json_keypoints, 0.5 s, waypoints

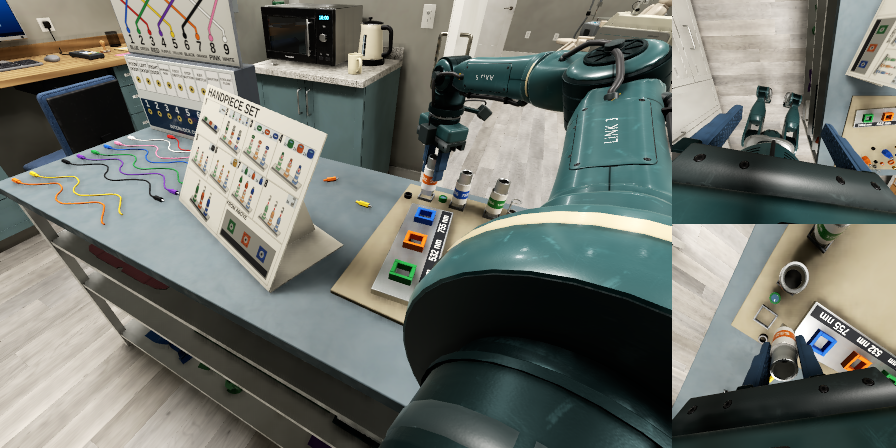R 363 -686 108, 1 -1 -100, -89 46 -1, 33. L 352 7 401, 0 0 -100, 0 -100 0, 110. Base. Head -47 38. Camera 88 -63 456, 54 -58 -62, -73 -68 0
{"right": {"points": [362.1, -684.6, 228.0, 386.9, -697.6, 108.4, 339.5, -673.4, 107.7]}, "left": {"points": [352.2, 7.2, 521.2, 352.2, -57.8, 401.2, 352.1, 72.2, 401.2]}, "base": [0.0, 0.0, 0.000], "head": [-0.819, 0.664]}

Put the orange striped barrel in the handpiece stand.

{"right": {"points": [309.2, -557.0, 245.5, 330.7, -566.4, 125.7, 289.4, -548.0, 125.3]}, "left": {"points": [352.4, 7.2, 521.2, 352.5, -57.9, 401.2, 352.4, 72.1, 401.2]}, "base": [0.1, -0.2, 0.000]}
